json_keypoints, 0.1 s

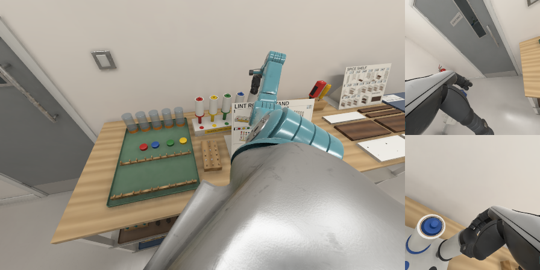R 211 -855 236, 1 -4 -100, 44 -89 4, 34, tips 15 22 124, 21 71 125, 4 71 125. L 458 336 529, 0 0 -100, -100 0 0, 96, tips 15 12 123, 21 -106 124, 4 -106 125. Base. Head -58 46. Camera 77 -67 617, 37 -59 -72, -85 -53 0
{"right": {"points": [209.6, -849.6, 356.0, 198.8, -830.9, 234.9, 222.6, -879.0, 237.3], "thumb": [15.5, 21.9, 124.2], "index": [21.0, 70.5, 125.5], "middle": [4.2, 70.6, 125.1]}, "left": {"points": [457.9, 336.5, 648.7, 399.9, 336.2, 528.7, 515.9, 336.1, 528.7], "thumb": [15.1, 12.0, 123.1], "index": [21.2, -105.7, 124.2], "middle": [4.1, -106.2, 125.3]}, "base": [0.0, 0.0, 0.000], "head": [-1.015, 0.799]}

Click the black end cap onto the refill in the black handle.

{"right": {"points": [210.8, -850.2, 341.0, 202.8, -836.9, 220.5, 220.1, -871.6, 221.7], "thumb": [19.1, 54.7, 113.2], "index": [20.0, 47.1, 118.3], "middle": [4.8, 59.5, 121.7]}, "left": {"points": [458.3, 334.5, 649.0, 400.3, 334.4, 529.0, 516.3, 334.3, 529.0]}}
